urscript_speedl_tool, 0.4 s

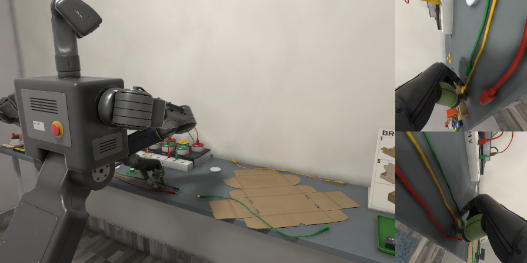R -159 524 1105, 58 74 -34, 52 -1 86, 15, tips 15 27 125, 15 71 125, 7 43 74, -10 40 65, -21 39 60. L -592 527 1368, -62 68 39, -52 2 -85, 3, tips 14 -34 125, 16 -59 126, 6 -43 74, -10 -40 66, -21 -39 60. Base. Camera 1339, 0 26 97, 100 0 0

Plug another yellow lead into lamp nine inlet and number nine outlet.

speedl(in_tool([0.000, 0.000, 0.000, 0.00, 0.00, 0.00]), a=5) # right
rq_move(242) # right
set_thumb([0.000, 0.015, 0.000]) # right
set_index([0.000, -0.012, 0.000]) # right
set_middle([0.000, 0.000, 0.000]) # right
set_ring([0.000, 0.000, 0.000]) # right
set_little([0.000, 0.000, 0.000]) # right
speedl(in_tool([0.001, -0.001, -0.001, 0.00, 0.00, 0.00]), a=5) # left
rq_move(255) # left
set_thumb([0.000, -0.017, -0.006]) # left
set_index([0.001, 0.016, -0.006]) # left
set_middle([0.000, 0.000, -0.006]) # left
set_ring([0.000, -0.001, -0.005]) # left
set_little([-0.001, 0.000, -0.005]) # left
set_base([0.000, 0.000, 0.000])
